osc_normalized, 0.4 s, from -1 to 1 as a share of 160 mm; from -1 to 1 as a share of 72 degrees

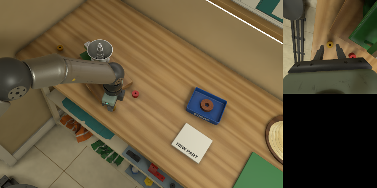R 620 -152 49, 0 0 -100, 94 35 0, 40. Base. Camera 225 -476 1052, 44 23 -87, 60 -79 10

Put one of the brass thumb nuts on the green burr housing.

[0.000, -0.001, -0.193, 0.000, 0.000, 0.000, 0.28, 0.000, 0.000, 0.000]
